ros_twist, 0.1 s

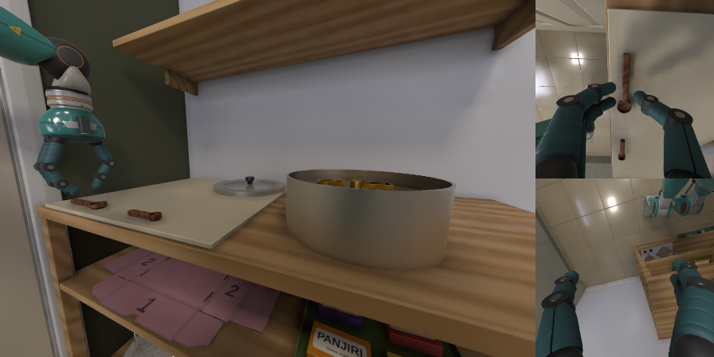R 247 -363 221, 0 1 -100, 0 100 1, 126, tips 0 -75 146, 12 74 147, -12 74 147. L 253 572 54, 0 0 -100, 98 20 0, 24, tips 0 21 146, 12 -20 147, -12 -20 146. Base. Head 34 9. Camera 169 52 121, 82 56 -15, 57 -83 0

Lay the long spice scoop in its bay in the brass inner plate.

right_twist: {linear: {x: 0.000, y: 0.000, z: 0.000}, angular: {x: 0.00, y: 0.00, z: 0.00}}
right_gripper: {position: 0.126}
right_thumb: {thumb_x: 0.000, thumb_y: 0.000, thumb_z: 0.000}
right_index: {index_x: 0.000, index_y: 0.000, index_z: 0.000}
right_middle: {middle_x: 0.000, middle_y: 0.000, middle_z: 0.000}
left_twist: {linear: {x: -0.004, y: -0.001, z: -0.075}, angular: {x: 0.00, y: 0.00, z: 0.00}}
left_gripper: {position: 0.018}
left_thumb: {thumb_x: 0.000, thumb_y: -0.016, thumb_z: 0.004}
left_index: {index_x: 0.000, index_y: 0.024, index_z: 0.004}
left_middle: {middle_x: 0.000, middle_y: 0.023, middle_z: 0.000}
cmd_vel: {linear: {x: 0.000, y: 0.000}, angular: {z: 0.00}}
head: {pan: 0.00, tilt: 0.00}
